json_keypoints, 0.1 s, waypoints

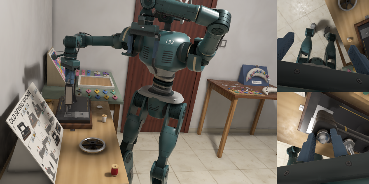R 400 -369 252, 0 0 -100, -23 -97 0, 31. L 414 44 486, 0 0 -100, 0 -100 0, 110. Base. Camera 1323 478 641, -86 -40 -32, -46 88 13
{"right": {"points": [400.2, -368.9, 372.2, 406.1, -343.9, 252.2, 394.7, -393.2, 252.1]}, "left": {"points": [414.5, 44.1, 605.8, 414.5, -20.9, 485.8, 414.4, 109.1, 485.8]}, "base": [0.0, 0.0, 0.000]}

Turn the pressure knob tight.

{"right": {"points": [400.3, -368.4, 372.8, 391.6, -344.5, 252.8, 409.0, -392.1, 252.8]}, "left": {"points": [414.5, 44.3, 605.0, 414.5, -20.7, 485.0, 414.5, 109.3, 485.0]}}
